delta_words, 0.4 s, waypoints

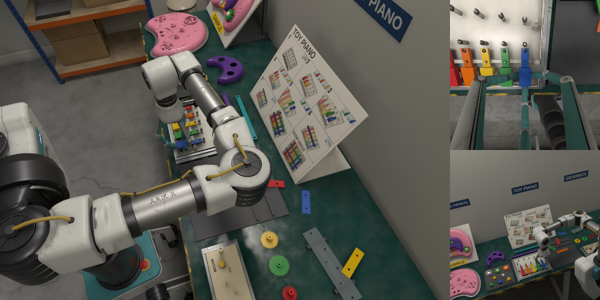R -185 779 582, 2 100 -1, -25 0 -97, 29, tips 0 -21 200, 18 10 200, -18 11 200. Base. Camera 812, -4 82 58, 100 5 0

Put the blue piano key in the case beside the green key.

R away 1 tipaway 0 open 1t500499500i501500500m499500500 B500500500
